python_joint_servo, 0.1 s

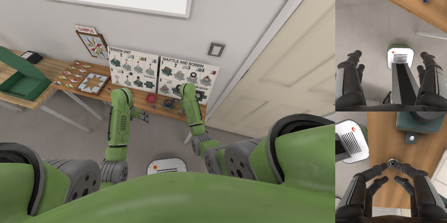R joints -4 7 11 86 131 133 150, 494 -165 880, 0 0 -100, 97 -24 0, 14, tips 18 -15 147, 18 15 147, -18 15 147, -18 -15 147. L joints -6 -44 85 65 129 136 -136, 405 165 982, 0 0 -100, 0 -100 0, 126, tips 18 74 147, 18 -74 147, -18 -74 147, -18 74 147. Torso joints 816. Camera 97 -7 1644, 47 -5 -88, -10 -99 0
right.servo_j([-0.078, 0.131, 0.196, 1.507, 2.290, 2.318, 2.611])
right.gripper.move(0.014)
right.move_thumb(0.018, -0.015, 0.147)
right.move_index(0.018, 0.015, 0.147)
right.move_middle(-0.018, 0.015, 0.147)
right.move_ring(-0.018, -0.015, 0.147)
left.servo_j([-0.099, -0.764, 1.491, 1.142, 2.246, 2.381, -2.368])
left.gripper.move(0.126)
left.move_thumb(0.018, 0.074, 0.147)
left.move_index(0.018, -0.074, 0.147)
left.move_middle(-0.018, -0.074, 0.147)
left.move_ring(-0.018, 0.074, 0.147)
torso.move(0.816)

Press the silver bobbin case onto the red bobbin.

right.servo_j([-0.078, 0.130, 0.193, 1.507, 2.296, 2.311, 2.615])
right.move_thumb(0.018, -0.014, 0.147)
right.move_index(0.018, 0.014, 0.147)
right.move_middle(-0.018, 0.014, 0.147)
